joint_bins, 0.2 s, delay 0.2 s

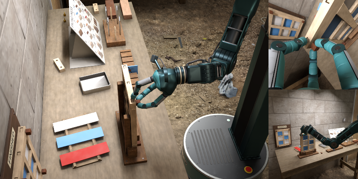R joints -53 38 86 -66 -60 -130, 584 384 1119, 76 1 -65, -65 -1 -76, 21, tips 0 -24 153, 11 7 155, -17 10 156. Torso joints 713. Base. Camera 662 1165 1926, -6 -72 -70, -100 9 -2

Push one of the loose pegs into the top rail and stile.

128 128 128 128 128 128 41 128 127 128 134 131 130 122 132 130 128 128 128 128
